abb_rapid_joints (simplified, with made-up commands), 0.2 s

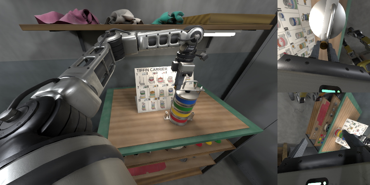R joints 143 89 -87 124 -35 103 -127, 221 -260 1267, 11 52 -85, -13 85 50, 110. L joints 109 42 -99 84 -76 96 -5, 500 233 1117, 1 0 -100, -72 -69 0, 23. Torso joints 463. Base. Head 49 35. Camera 97 66 1352, 54 61 -58, 75 -66 0
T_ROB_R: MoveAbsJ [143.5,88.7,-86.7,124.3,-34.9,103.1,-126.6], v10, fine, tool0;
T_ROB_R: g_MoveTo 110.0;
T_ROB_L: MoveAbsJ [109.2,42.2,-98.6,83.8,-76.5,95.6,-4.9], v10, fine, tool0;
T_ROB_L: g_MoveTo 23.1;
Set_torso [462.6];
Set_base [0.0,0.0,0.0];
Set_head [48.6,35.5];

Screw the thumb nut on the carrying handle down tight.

T_ROB_R: MoveAbsJ [143.4,88.4,-86.8,124.1,-35.0,103.0,-126.7], v10, fine, tool0;
T_ROB_L: MoveAbsJ [108.4,42.1,-98.8,84.0,-77.0,95.3,-7.7], v30, fine, tool0;
T_ROB_L: g_MoveTo 0.1;
Set_head [48.5,35.5];
